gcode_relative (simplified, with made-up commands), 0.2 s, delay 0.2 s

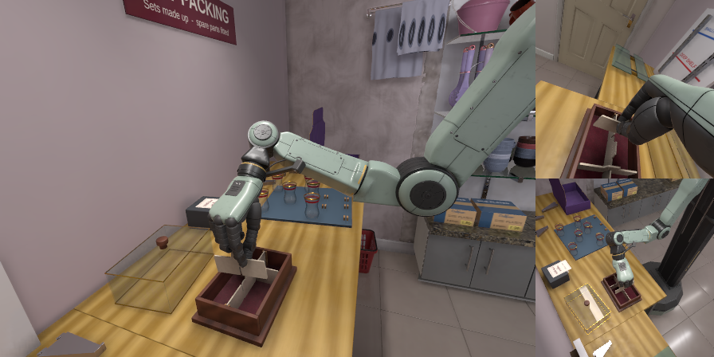R 571 228 122, -9 12 -99, 16 98 11, 0, tips 19 47 147, 22 62 150, 8 54 76, -14 52 68. Camera 309 581 441, 45 -83 -33, -88 -46 -6

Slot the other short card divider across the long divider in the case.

G4 P0
